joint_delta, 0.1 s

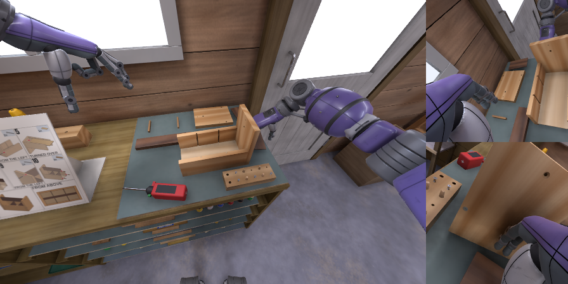R joints 89 39 -66 62 105 -77 -77, 565 -190 62, 0 0 -100, -2 100 0, 84, tips 15 -3 124, 24 96 125, 6 97 125, -10 40 66. L joints 98 70 -40 118 93 -86 12, 443 241 335, 0 0 -100, -82 58 0, 96, tips 15 12 123, 23 -105 124, 6 -107 125, -10 -40 66. Torso joints 440. Base. Head 0 49. Camera 161 0 500, 66 0 -75, 0 -100 0

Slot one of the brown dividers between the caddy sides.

R498498500497499502496501t500500500i500500500m500501500r500500500 Lt500500500i500500500m500500500r500500500 B500500500 E499499
